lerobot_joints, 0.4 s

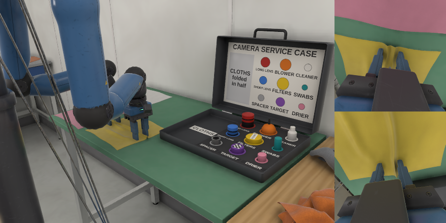R joints -35 -7 104 0 -97 -53, 335 -39 14, 0 0 -100, 100 -4 0, 34. L joints -13 -14 110 0 -96 100, 341 159 14, 0 1 -100, 100 -4 0, 33. Torso joints 736. Base. Camera -256 -894 498, 61 71 -36, 74 -67 -6
{"right_j1.pos": -34.7, "right_j2.pos": -7.4, "right_j3.pos": 104.3, "right_j4.pos": 0.1, "right_j5.pos": -97.0, "right_j6.pos": -52.9, "right_grip.pos": 36, "left_j1.pos": -12.5, "left_j2.pos": -14.2, "left_j3.pos": 110.4, "left_j4.pos": -0.4, "left_j5.pos": -96.1, "left_j6.pos": 100.1, "left_grip.pos": 35, "t1.pos": 735.6, "forward.pos": 0.0, "left.pos": 0.0, "turn_left.pos": 0.0}

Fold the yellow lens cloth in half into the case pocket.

{"right_j1.pos": -34.6, "right_j2.pos": -7.3, "right_j3.pos": 103.5, "right_j4.pos": 0.1, "right_j5.pos": -96.2, "right_j6.pos": -53.0, "right_grip.pos": 26, "left_j1.pos": -12.5, "left_j2.pos": -14.0, "left_j3.pos": 109.5, "left_j4.pos": -0.4, "left_j5.pos": -95.4, "left_j6.pos": 100.1, "left_grip.pos": 24, "t1.pos": 735.4, "forward.pos": 0.0, "left.pos": 0.1, "turn_left.pos": 0.0}
